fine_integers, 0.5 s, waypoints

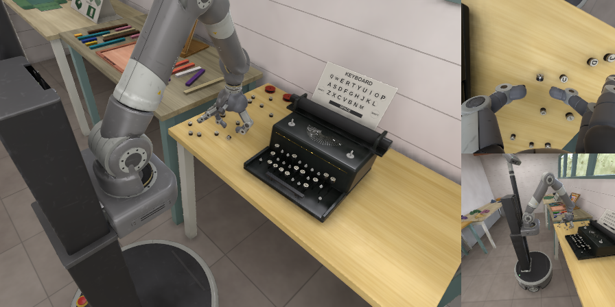R 532 108 50, 0 0 -100, -33 94 0, 40, tips 0 -33 158, 30 124 157, 0 31 160, -30 124 157. Base. Camera -136 -575 784, 52 53 -67, 74 -67 5
53188,10836,5022,-5275,30967,-61,4032,0,-3304,15773,3035,12450,15722,0,3058,16031,-3034,12421,15674,0,0,0

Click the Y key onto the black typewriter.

52343,11129,3568,-3490,29643,1905,2567,0,-2582,15775,3034,12442,15730,0,2223,16028,-3034,12400,15716,-1,0,4
